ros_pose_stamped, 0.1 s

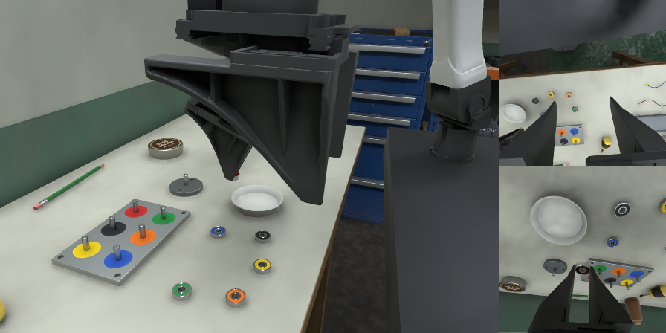R 386 -75 78, 44 5 -90, -8 100 2, 21. L 237 144 205, 2 2 -100, 5 100 2, 75. Camera 217 369 302, 28 -86 -42, -95 -31 1
right_pose: {position: {x: 0.3857, y: -0.0751, z: 0.0781}, orientation: {x: -0.035, y: 0.974, z: 0.017, w: 0.225}}
right_gripper: {position: 0.0208}
left_pose: {position: {x: 0.2371, y: 0.1441, z: 0.2053}, orientation: {x: 0.023, y: 1.000, z: 0.008, w: 0.007}}
left_gripper: {position: 0.0750}

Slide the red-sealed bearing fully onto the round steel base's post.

right_pose: {position: {x: 0.4280, y: -0.0894, z: 0.0788}, orientation: {x: -0.061, y: 0.973, z: 0.020, w: 0.223}}
right_gripper: {position: 0.0108}
left_pose: {position: {x: 0.2371, y: 0.1440, z: 0.2053}, orientation: {x: 0.022, y: 1.000, z: 0.008, w: 0.008}}
